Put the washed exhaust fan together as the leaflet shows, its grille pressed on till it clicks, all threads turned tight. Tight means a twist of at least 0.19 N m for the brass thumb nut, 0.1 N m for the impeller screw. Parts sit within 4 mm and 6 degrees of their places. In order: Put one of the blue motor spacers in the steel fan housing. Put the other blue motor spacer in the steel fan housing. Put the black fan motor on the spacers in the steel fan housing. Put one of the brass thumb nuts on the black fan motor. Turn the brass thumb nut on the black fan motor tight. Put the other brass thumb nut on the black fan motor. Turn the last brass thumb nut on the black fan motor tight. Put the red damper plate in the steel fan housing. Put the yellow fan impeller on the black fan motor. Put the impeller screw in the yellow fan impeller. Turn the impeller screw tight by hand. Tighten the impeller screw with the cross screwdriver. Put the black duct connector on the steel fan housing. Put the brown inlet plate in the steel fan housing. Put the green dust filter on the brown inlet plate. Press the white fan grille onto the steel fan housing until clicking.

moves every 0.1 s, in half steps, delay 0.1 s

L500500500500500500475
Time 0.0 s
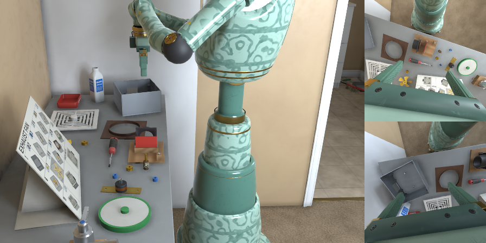C525 R460636704500600500514500401110e528602718 L467619609500600499513499401110e499581547

R510502500 L507504488500494500500
R526506499502500498500 L517512469500484500460
R554514495506500496500 L528514453500478500467
R582524492508500492500 L533510444500478500472
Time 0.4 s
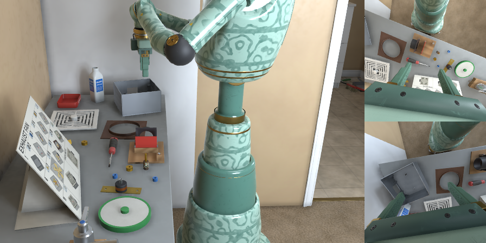C525 R463637704501600501514501401110e530602718 L469621605501600499521499402054e501581544

R598530491510502490500e580500502 L533520440500482500500e548514448
R602532491510502490500e584496500 L527540441500486500500e562526457
R604534493510500490500e588492492 L519562439500492500500e572532465
R602532493510500490500e589488484 L513574437500496500500e575530470
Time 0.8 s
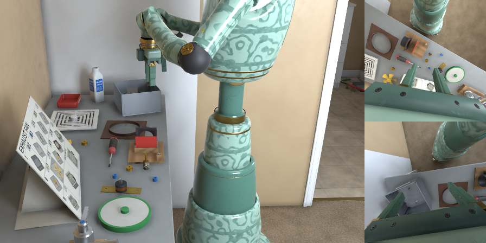C525 R484643702507599507513506401110e546602718 L475627592500600500533499405040e511584533

R602534491510502490500e587486478 L511582435
R602536491510502490500e589482470 L511584435500498502500
R602538493510500490500e586478464 L511584437500498502500
R600540493510500490500e584472460 L509584438500498502500
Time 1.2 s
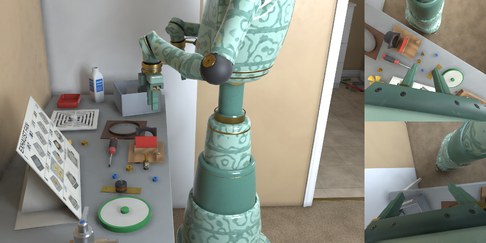C525 R509652701516598515513513402110e570598710 L478647577501600500535500406040e529590526

R600542493510502490500e578468458 L509586438500498502500
R600542491508502490500e574464458 L509586438
R594538492508500492500e562464463 L510588447500504500500
R586534494508500492500e553466467 L506592460500512502500
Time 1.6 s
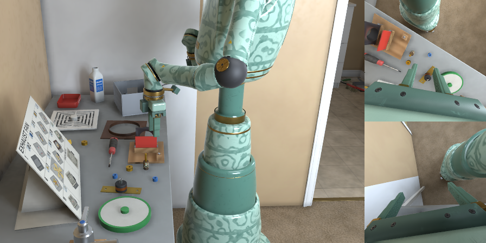C525 R530661699523595521513518403110e586591701 L480667564501600500534500406040e537591524

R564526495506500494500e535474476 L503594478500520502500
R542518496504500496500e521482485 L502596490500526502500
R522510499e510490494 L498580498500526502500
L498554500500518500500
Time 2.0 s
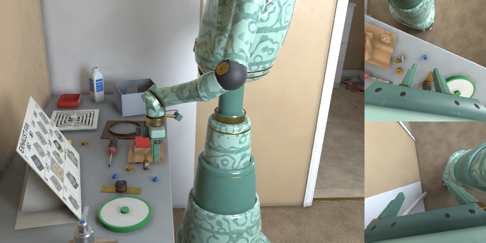C525 R540665698526594524514521403110e591587698 L481684560500600500520500402040e537594528

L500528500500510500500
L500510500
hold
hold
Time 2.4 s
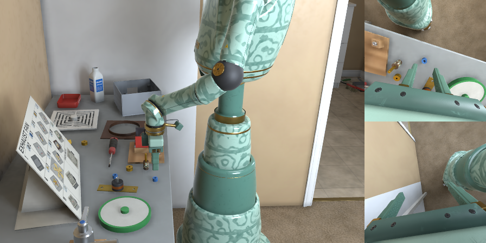C525 R540665698526594524514521403110e591586698 L481690560500600500513500401040e535595531

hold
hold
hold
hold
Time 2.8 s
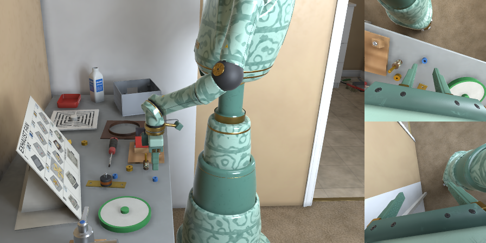C525 R540665698526594524514521403110e591586698 L481690560500600500514500401040e535595531

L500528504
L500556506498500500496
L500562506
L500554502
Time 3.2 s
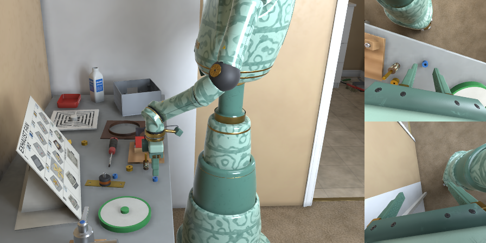C525 R540665698526594524514521403110e591586698 L481698561500600500514500401040e533597536

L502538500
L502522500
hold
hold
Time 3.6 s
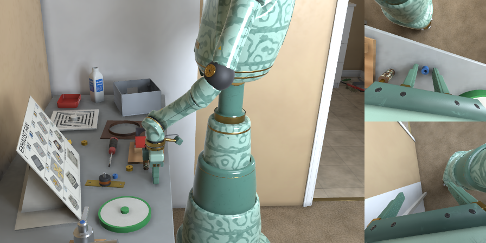C525 R540665698526594524514521403110e591586698 L481705561500600500514500401036e530599542

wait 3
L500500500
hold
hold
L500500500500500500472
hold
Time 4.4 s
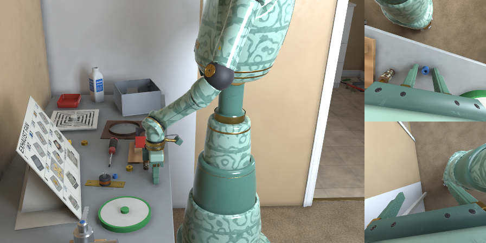C525 R540665698526594524514521403110e591586698 L481705561500600500514500401035e530599543

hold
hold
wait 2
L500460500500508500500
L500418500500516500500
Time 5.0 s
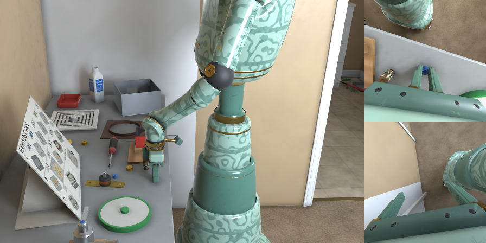C525 R540665698526594524514521403110e591586698 L481704561500600500513500401016e530599543

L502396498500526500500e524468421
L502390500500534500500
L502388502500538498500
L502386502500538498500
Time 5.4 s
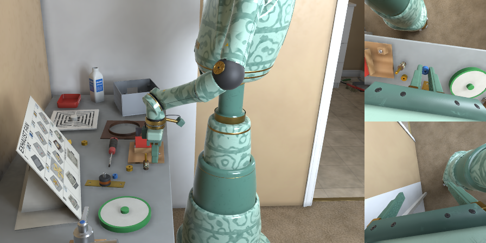C525 R540665698526594524514521403110e591586698 L481682561499600499492499400016e535594528

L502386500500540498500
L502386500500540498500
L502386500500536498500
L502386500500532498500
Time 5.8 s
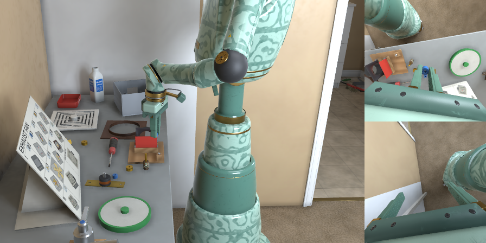C525 R540665698526594524514521403110e591586698 L481658561499600500464499407016e535585517

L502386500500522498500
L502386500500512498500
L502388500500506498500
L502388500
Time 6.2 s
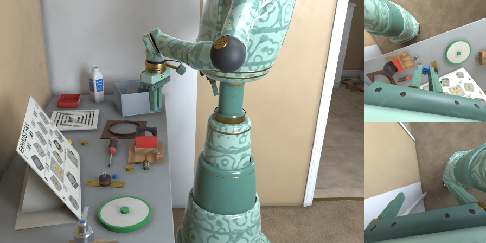C525 R540665698526594524514521403110e591586698 L481633561499600500452499412016e532575509

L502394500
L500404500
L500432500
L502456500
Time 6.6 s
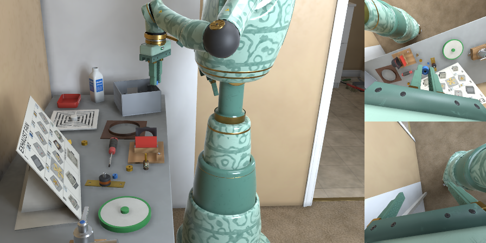C525 R540665698526594524514521403110e591586698 L481611561500600500451499413016e525562504

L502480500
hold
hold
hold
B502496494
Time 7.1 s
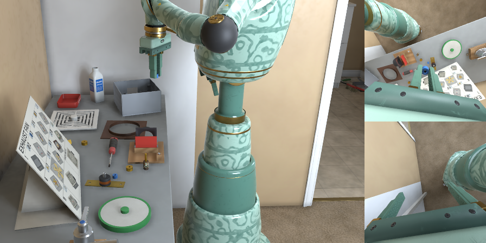C525 R540665698526594524514521403110e591586698 L481609561500600500451500413016e525561503

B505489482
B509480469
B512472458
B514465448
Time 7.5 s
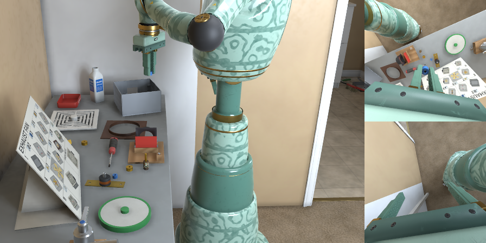C525 R541665704527594522507521403110e592586700 L474609570500600500446500416016e516561509

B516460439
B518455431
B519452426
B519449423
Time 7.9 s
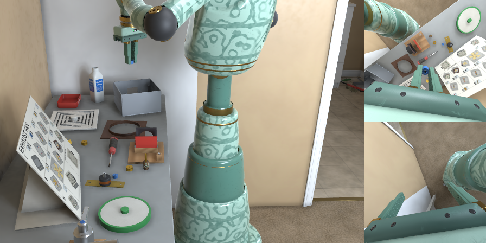C525 R547665724532594516486521403110e597586710 L453609609500600500429500430016e479561542

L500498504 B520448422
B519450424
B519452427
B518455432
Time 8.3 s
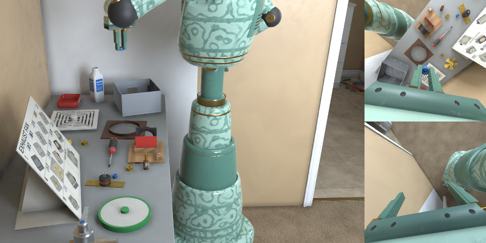C525 R557665742534594509467521408110e602586717 L441609648500600500416500445016e456561571

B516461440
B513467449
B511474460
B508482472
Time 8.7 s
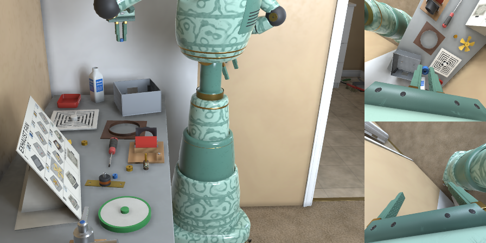C525 R568665755535594503452521415110e608586722 L438608682500600499408500461016e438561607

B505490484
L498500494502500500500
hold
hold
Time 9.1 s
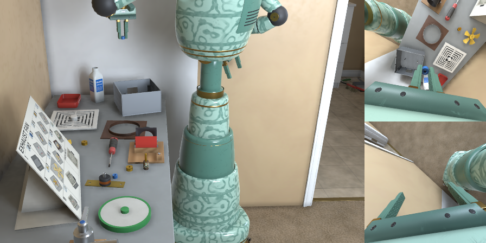C525 R571665758535594501448521417110e610586724 L438608690500600500407500464016e434561618

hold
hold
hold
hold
